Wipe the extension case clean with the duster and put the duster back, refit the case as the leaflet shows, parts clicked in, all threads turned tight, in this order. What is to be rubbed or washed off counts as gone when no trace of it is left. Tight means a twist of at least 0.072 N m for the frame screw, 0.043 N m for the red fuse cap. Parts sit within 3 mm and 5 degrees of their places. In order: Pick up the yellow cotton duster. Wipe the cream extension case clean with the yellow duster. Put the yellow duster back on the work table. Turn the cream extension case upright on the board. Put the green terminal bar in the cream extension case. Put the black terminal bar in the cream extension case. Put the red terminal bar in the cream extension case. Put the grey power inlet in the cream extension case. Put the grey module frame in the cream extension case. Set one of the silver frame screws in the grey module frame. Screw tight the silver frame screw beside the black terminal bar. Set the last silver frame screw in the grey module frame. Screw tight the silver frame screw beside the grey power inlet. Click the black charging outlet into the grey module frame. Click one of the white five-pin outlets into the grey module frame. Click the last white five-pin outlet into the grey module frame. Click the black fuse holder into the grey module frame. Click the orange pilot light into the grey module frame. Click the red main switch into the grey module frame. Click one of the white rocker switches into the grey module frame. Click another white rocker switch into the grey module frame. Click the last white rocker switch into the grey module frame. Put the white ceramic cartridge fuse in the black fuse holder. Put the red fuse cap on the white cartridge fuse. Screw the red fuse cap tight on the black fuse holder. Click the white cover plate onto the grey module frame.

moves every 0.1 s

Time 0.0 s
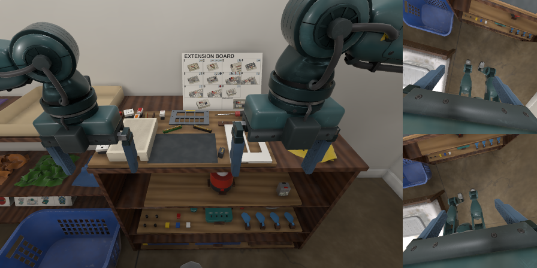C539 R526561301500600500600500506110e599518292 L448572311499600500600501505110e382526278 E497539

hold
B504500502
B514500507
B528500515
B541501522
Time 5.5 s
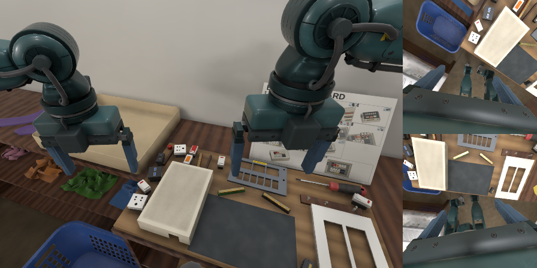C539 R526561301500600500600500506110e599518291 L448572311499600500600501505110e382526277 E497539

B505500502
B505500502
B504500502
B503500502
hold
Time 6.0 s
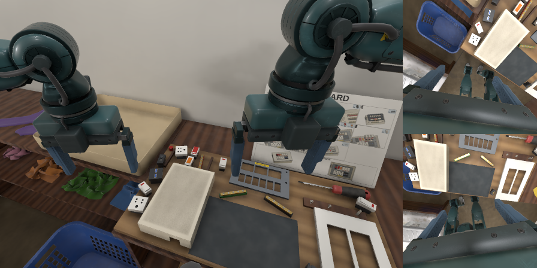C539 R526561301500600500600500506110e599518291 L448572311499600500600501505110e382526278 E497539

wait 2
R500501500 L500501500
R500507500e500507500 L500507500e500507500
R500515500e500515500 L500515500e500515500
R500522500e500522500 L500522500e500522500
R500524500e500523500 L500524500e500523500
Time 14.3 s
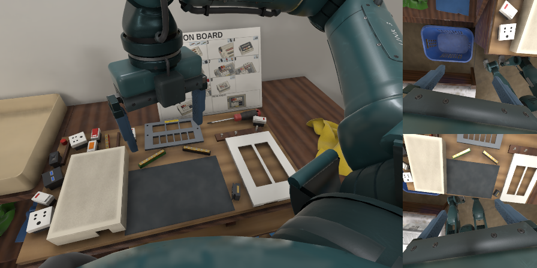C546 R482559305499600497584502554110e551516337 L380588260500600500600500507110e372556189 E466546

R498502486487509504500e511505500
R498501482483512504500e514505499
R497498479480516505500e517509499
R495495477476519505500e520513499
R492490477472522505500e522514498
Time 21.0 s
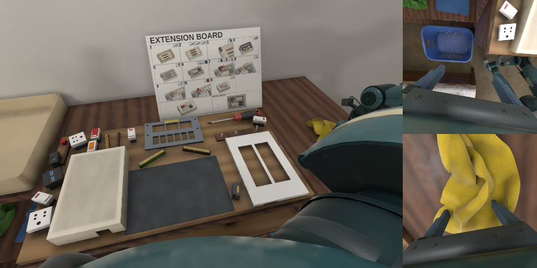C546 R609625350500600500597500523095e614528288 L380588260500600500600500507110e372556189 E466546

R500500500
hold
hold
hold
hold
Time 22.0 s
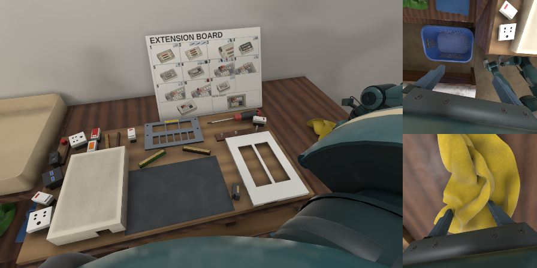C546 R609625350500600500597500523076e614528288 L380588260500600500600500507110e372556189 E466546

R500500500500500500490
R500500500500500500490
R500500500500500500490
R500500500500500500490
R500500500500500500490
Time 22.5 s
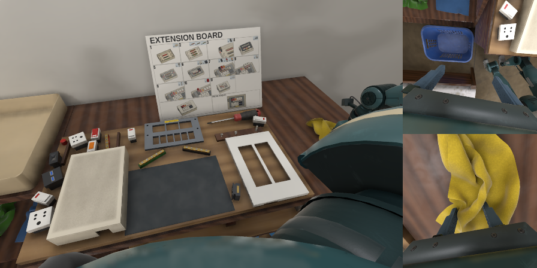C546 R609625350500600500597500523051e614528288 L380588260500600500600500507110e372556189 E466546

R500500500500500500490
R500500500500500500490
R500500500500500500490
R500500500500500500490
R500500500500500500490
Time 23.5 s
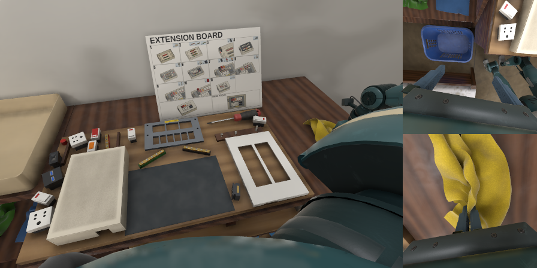C546 R609625350500600500597500523003e614528288 L380588260500600500600500507110e372556189 E466546

hold
R500501500500500500495
hold
hold
hold
R500501500500500500540
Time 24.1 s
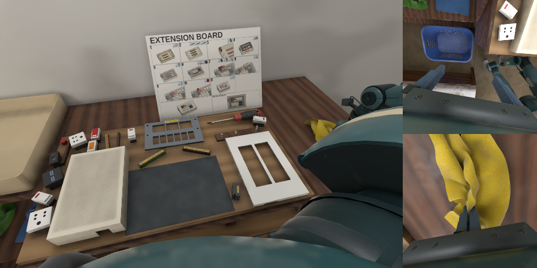C546 R609625350500600500597500523002e614528288 L380588260500600500600500507110e372556189 E466546

R500501500500500500540
R500500500500500500540
R500500500500500500540
R500500500500500500540
R500500500500500500540
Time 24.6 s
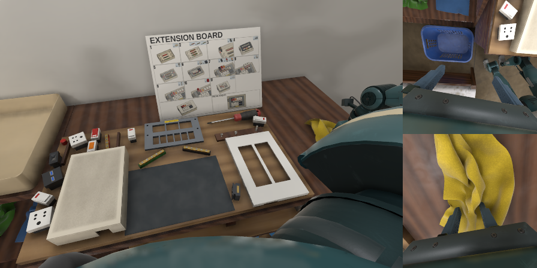C546 R609625350500600500597500523047e614528288 L380588260500600500600500507110e372556189 E466546

R500500500500500500540
R500500500500500500540
R500500500500500500535
hold
hold
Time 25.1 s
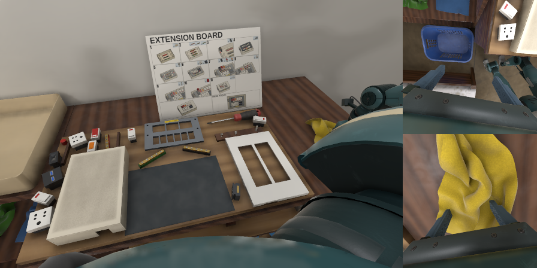C546 R609625350500600500597500523092e614528288 L380588260500600500600500507110e372556189 E466546

hold
R500498500500502500497
R500491500500507500490
R500484500500513500500
R500480500500517500510
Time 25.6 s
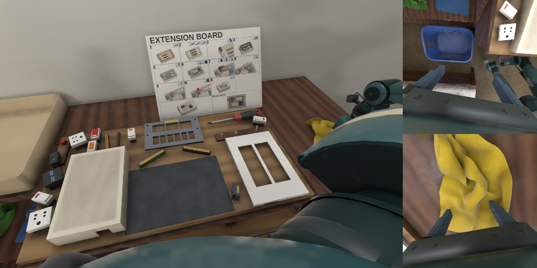C546 R609621350500600500599500511085e615527286 L380588260500600500600500507110e372556189 E466546

R500479500500518500500
R500478501500518500500
R501478501500518500500
R500478500500518500500
R500479500500518500500
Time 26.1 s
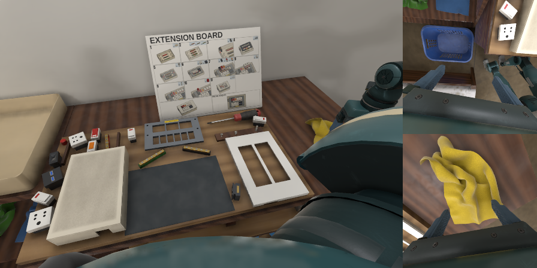C546 R609609350500600500598500478095e615523282 L380588260500600500600500507110e372556189 E466546

R500479500500518500500
R500479500500519500500
R500478500500519500500
R500479500500517500500
R500481501500515500500e501499495
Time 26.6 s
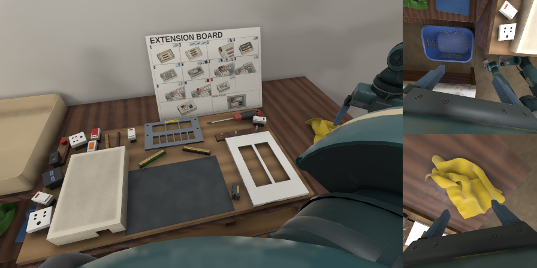C546 R609598350500600500585500448095e616520279 L380588260500600500600500507110e372556189 E466546

R500485501500512500500
R500492500500507500500
hold
hold
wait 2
R501507502
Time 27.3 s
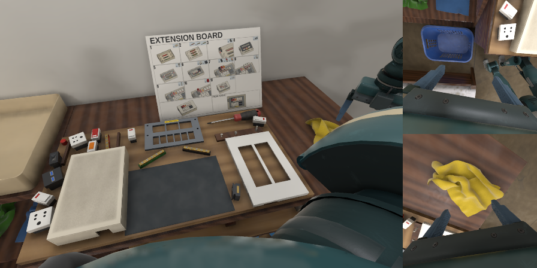C546 R609595350500600500580500441095e616520278 L380588260500600500600500507110e372556189 E466546

R503514503
R505524504
R506530505
R505533505
R504532504
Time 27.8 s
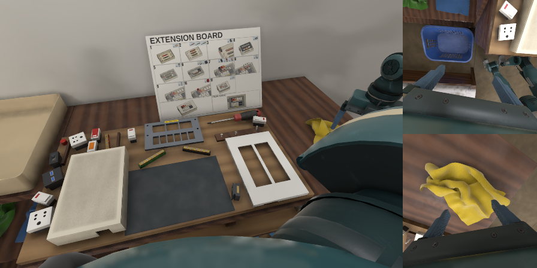C546 R611608352500600500581500441095e615523283 L380588260500600500600500507110e372556189 E466546

R502530502
R501527501
R501521500
R500515500
R500508500
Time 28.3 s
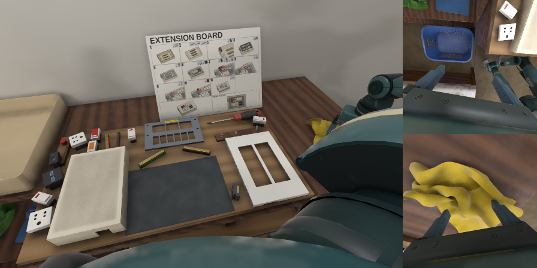C546 R612620353500600500580500441095e614526288 L380588260500600500600500507110e372556189 E466546

R500503500
hold
hold
R500501500
R500503500
R500506500
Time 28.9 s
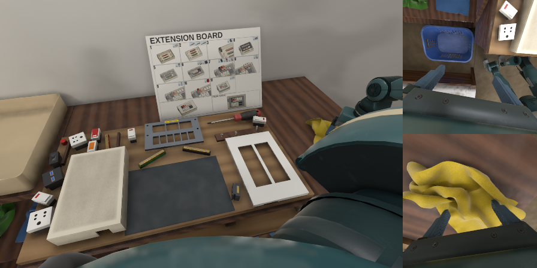C546 R612621353500600500580500441095e614527289 L380588260500600500600500507110e372556189 E466546

R500506500
R500506499
R500506500
R500506500
R500506500
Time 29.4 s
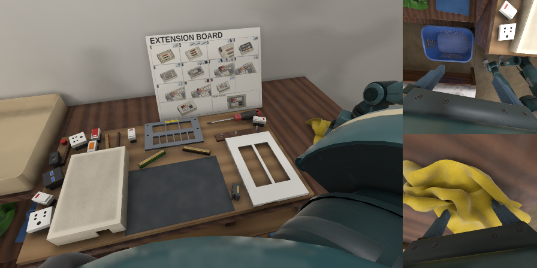C546 R612625353500600500580500441095e613527290 L380588260500600500600500507110e372556189 E466546

R500506499
R500506500
R500500500
hold
hold
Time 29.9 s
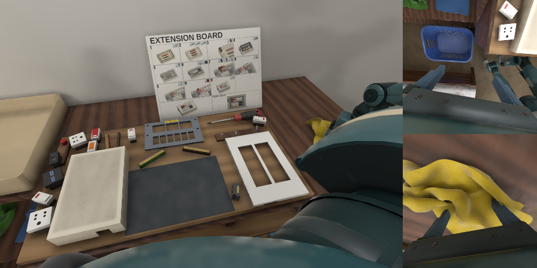C546 R612625352499600500581501441095e613528290 L380588260500600500600500507110e372556189 E466546

hold
hold
hold
R500500500500500500490
R500500500500500500490
R500500500500500500490
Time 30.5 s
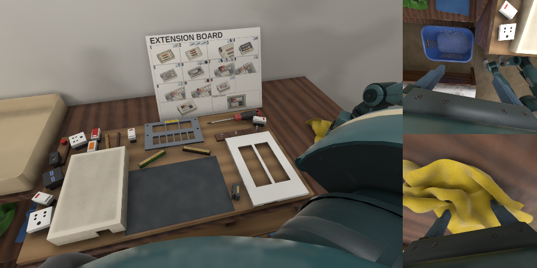C546 R612625353500600500580500441087e613528291 L380588260500600500600500507110e372556189 E466546

R500500500500500500490
R500500500500500500490
R500500500500500500490
R500500500500500500490
R500500500500500500490
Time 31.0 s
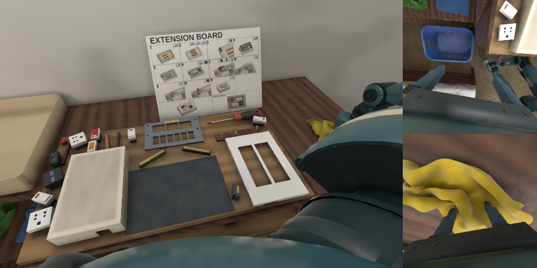C546 R612625352500600500581500441065e613528291 L380588260500600500600500507110e372556189 E466546

R500500500500500500490
R500500500500500500490
R500500500500500500490
R500500500500500500490
R500500500500500500490
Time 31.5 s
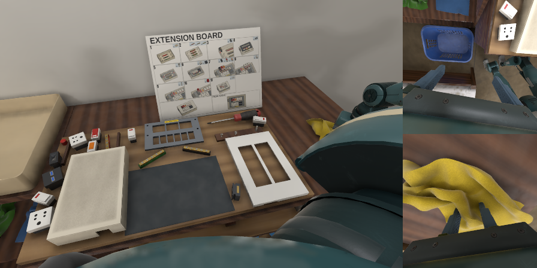C546 R612625352500600500581500441037e613528291 L380588260500600500600500507110e372556189 E466546

R500500500500500500490
R500500500500500500490
R500500500500500500490
R500500500500500500490
R500500500500500500491
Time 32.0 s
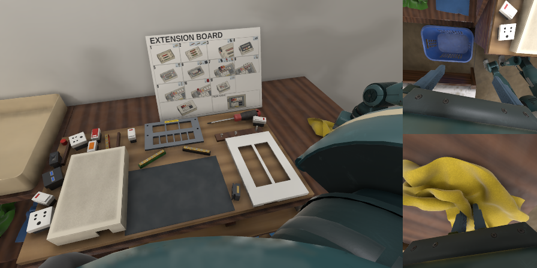C546 R612625352500600500581500441015e613528291 L380588260500600500600500507110e372556189 E466546

R500500500500500500492
hold
R500500500500500500495
hold
hold
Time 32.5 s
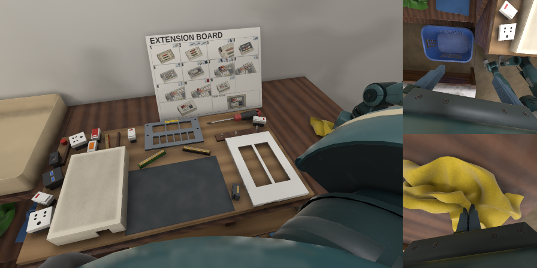C546 R612625352500600500581500441002e613528291 L380588260500600500600500507110e372556189 E466546

hold
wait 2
R500501500500500500540
R500501500500500500540
R500500500500500500540
R500500500500500500540
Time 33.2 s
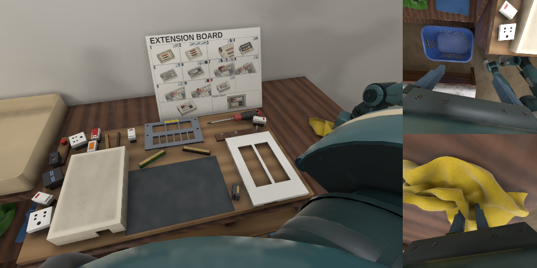C546 R612625352500600500581500441026e613528291 L380588260500600500600500507110e372556189 E466546

R500500500500500500540
R500500500500500500540
R500500500500500500540
R500500500500500500540
R500500500500500500537
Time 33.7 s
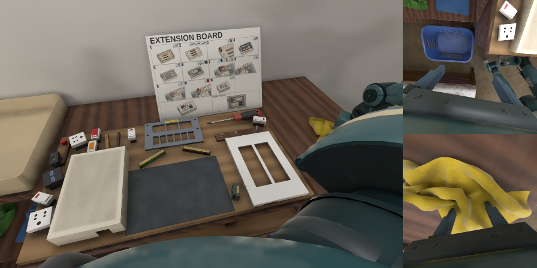C546 R612625352500600500581500441071e613528291 L380588260500600500600500507110e372556189 E466546

hold
hold
hold
hold
hold
R500496500500497500500
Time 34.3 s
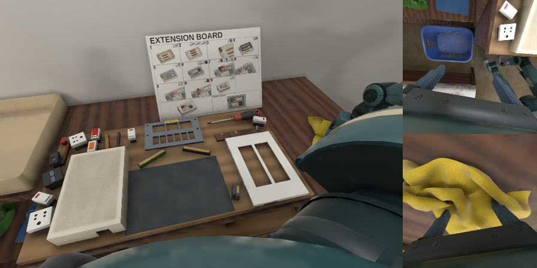C546 R612625352500600500581500441094e613528291 L380588260500600500600500507110e372556189 E466546

R500489500500491500500
R500482500500486500500
R500479500500483500500
R500479500499482500500
R500478500500481500500
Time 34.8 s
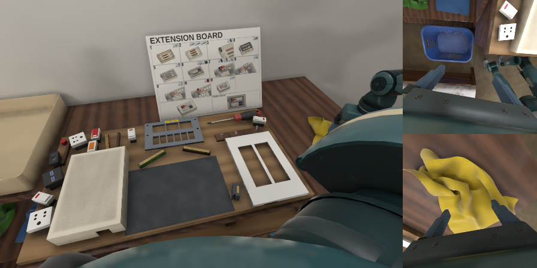C546 R612616352500600500594500465094e614525287 L380588260500600500600500507110e372556189 E466546

R500478500500481500500
R500478500500482500500
R500479501499482500500
R500479501499482500500
R500478500500482500500
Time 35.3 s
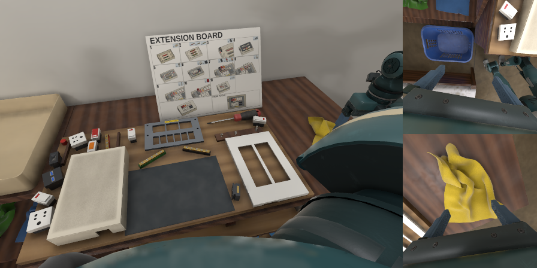C546 R612604352500600500600500498094e615523283 L380588260500600500600500507110e372556189 E466546

R500478500500482500500
R500480500500483500500
R500482500500485500500
R500487500500489500500
hold
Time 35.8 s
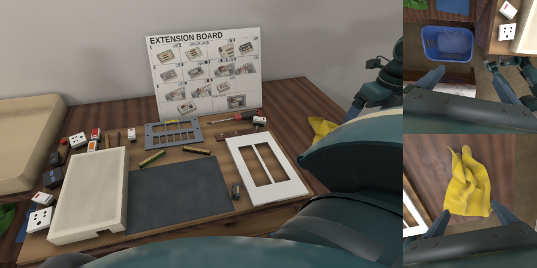C546 R612595352500600500597500524094e616521280 L380588260500600500600500507110e372556189 E466546

hold
hold
R500500500
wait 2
R499507502
R497514505
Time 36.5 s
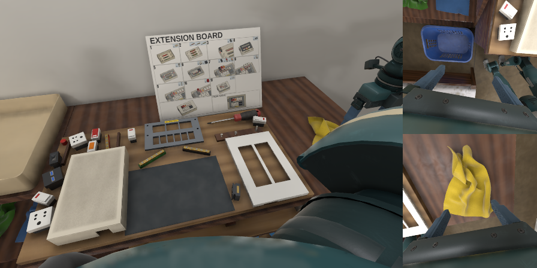C546 R611597353500600500597500523094e616521280 L380588260500600500600500507110e372556189 E466546

R494523508
R493530509
R494533509
R496532507
R497530504
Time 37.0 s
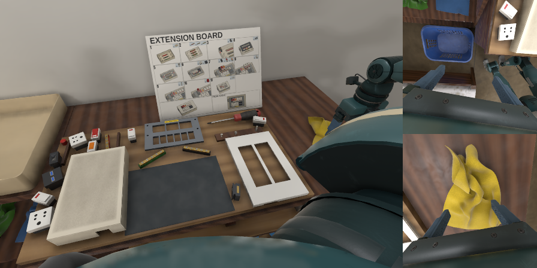C546 R608612357500600500597500523094e614526288 L380588260500600500600500507110e372556189 E466546

R498528501500500500500
R499522500
R500515500
R500507500
R500503500
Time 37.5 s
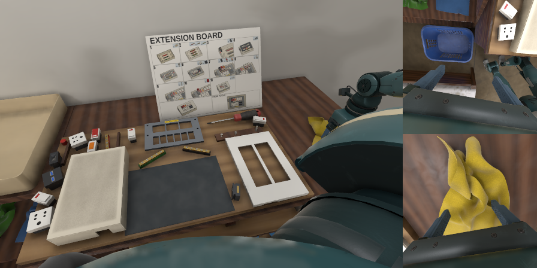C546 R608621357500600500597500523094e613528292 L380588260500600500600500507110e372556189 E466546

hold
hold
hold
R500502500
R500504500
R499506500
